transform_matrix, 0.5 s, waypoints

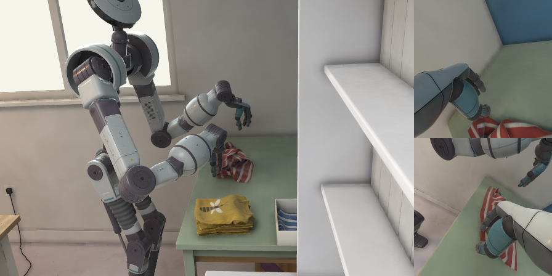R 416 77 831, -4 -2 -100, -8 100 -2, 36, tips 21 30 153, 30 86 155, 6 87 154. L 491 432 939, 2 4 -100, -43 -90 -5, 38, tips 22 -29 153, 30 -87 154, 6 -88 154. Base. Camera 907 -1690 1685, -26 90 -35, 96 26 -7
right matrix: -0.996 -0.084 -0.042 0.416 -0.083 0.996 -0.022 0.077 0.044 -0.018 -0.999 0.831; gripper: 0.036; thumb: 0.021 0.030 0.153; index: 0.030 0.086 0.155; middle: 0.006 0.087 0.154
left matrix: 0.903 -0.430 0.020 0.491 -0.430 -0.902 0.041 0.432 0.001 -0.046 -0.999 0.939; gripper: 0.038; thumb: 0.022 -0.029 0.153; index: 0.030 -0.087 0.154; middle: 0.006 -0.088 0.154
base: 0.000 0.000 0.000

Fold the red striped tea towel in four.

right matrix: -0.987 -0.158 -0.013 0.432 -0.158 0.987 -0.008 0.081 0.015 -0.006 -1.000 0.849; gripper: 0.037; thumb: 0.022 0.029 0.153; index: 0.030 0.087 0.154
left matrix: 0.969 -0.246 0.003 0.415 -0.246 -0.969 0.032 0.445 -0.005 -0.032 -0.999 0.913; gripper: 0.040; thumb: 0.022 -0.027 0.153; index: 0.030 -0.088 0.154
